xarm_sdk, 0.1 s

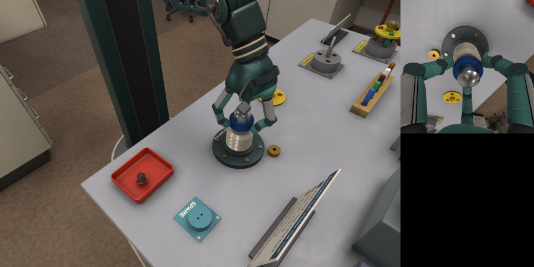R 558 -39 103, -7 -1 -100, -99 -10 7, 53, tips 0 -35 152, 31 18 152, -30 17 153. Base. Camera 831 -360 516, -53 40 -74, 62 79 -2
arm.set_servo_cartesian([558.5, -39.1, 103.2, 175.8, 0.0, -84.1])
arm.set_gripper_position(307)
arm.move_thumb(0.0, -34.6, 151.8)
arm.move_index(30.6, 17.7, 152.2)
arm.move_middle(-30.3, 17.5, 152.6)
base.move(0.0, 0.0, 0.0)

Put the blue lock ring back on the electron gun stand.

arm.set_servo_cartesian([557.7, -39.1, 102.9, 175.8, 0.0, -68.0])
arm.set_gripper_position(355)
arm.move_thumb(0.0, -39.2, 151.8)
arm.move_index(34.6, 19.7, 152.2)
arm.move_middle(-34.7, 20.5, 152.6)
base.move(0.1, 0.0, 0.0)
